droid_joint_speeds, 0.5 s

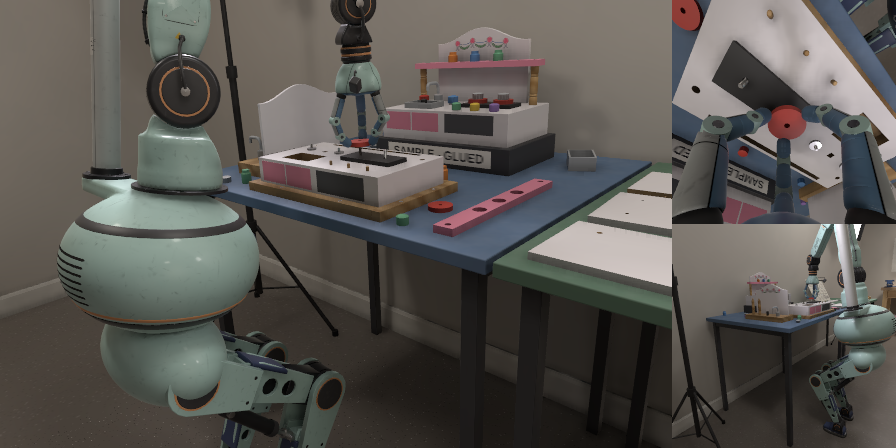R joints 24 -4 133 9 39 -131, 279 -121 879, 3 1 -100, -18 98 0, 40, tips 0 -25 146, 27 16 146, -25 14 146. Torso joints 156. Base. Camera -485 -850 1060, 64 69 -32, 72 -70 -7

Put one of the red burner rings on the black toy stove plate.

[0.00, 0.02, 0.01, 0.01, -0.03, -0.01, 0.82, 0.000, 0.000, 0.000, 0.000, 0.000, 0.000, 0.001, 0.002, -0.001, 0.000, 0.000, 0.000, 0.000]
